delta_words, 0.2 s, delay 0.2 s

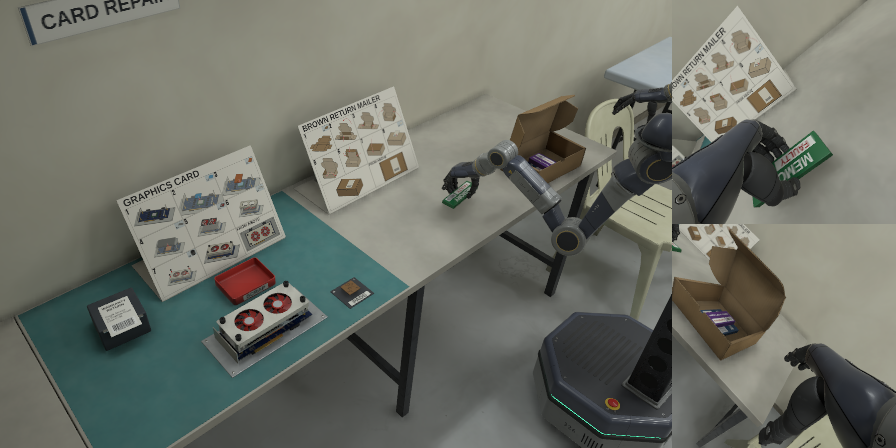R 1026 1018 1828, -18 97 13, -81 -22 55, 96, tips 15 -12 123, 21 106 124, 4 106 125, -13 106 122, -28 105 102. L 401 1121 1546, -4 100 4, 70 5 -71, 38, tips 16 -19 124, 21 -72 125, 4 -72 125, -12 -71 122, -28 -88 110. Base. Camera 1988, 0 63 78, 100 0 0

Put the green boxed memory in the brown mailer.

R right 0 tipaway 0t499501500i500500500m500500499r500500500l500500500 L right 86 up 61 near 12 tipaway 4 cw 5 tipleft 4 close 15t500472493i500516496m500508498r501504499l500499500 B500500500
